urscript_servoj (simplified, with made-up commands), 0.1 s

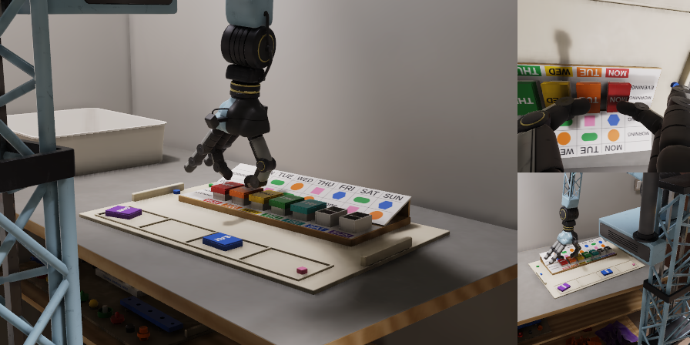R joints -6 61 6 112 5 6 -81, 610 144 862, 1 11 -99, 9 99 11, 41, tips 0 -33 158, 30 116 164, 0 31 160, -30 120 161. Torso joints 742. Camera -504 -773 1199, 77 60 -22, 61 -79 0
servoj([-0.1061, 1.0640, 0.1126, 1.9543, 0.0959, 0.0978, -1.4144])
rq_move(187)
set_thumb([0.000, -0.033, 0.158])
set_index([0.030, 0.116, 0.164])
set_middle([0.000, 0.031, 0.160])
set_ring([-0.030, 0.120, 0.161])
set_torso([0.742])

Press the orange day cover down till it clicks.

servoj([-0.1038, 1.0781, 0.1250, 1.9471, 0.0951, 0.0837, -1.4126])
set_index([0.030, 0.121, 0.160])
set_ring([-0.030, 0.124, 0.158])
